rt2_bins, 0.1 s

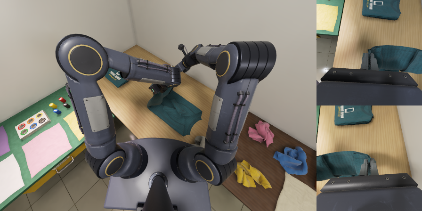R 616 -79 1025, 37 44 -82, 77 -64 0, 6. L 453 57 1024, 37 44 -82, 77 -64 0, 4. Base. Head 3 60. Camera 39 3 1544, 49 3 -87, 5 -100 0

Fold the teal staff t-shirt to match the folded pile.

0 132 133 128 128 128 128 237 131 132 128 128 128 128 253 124 123 128 128 128
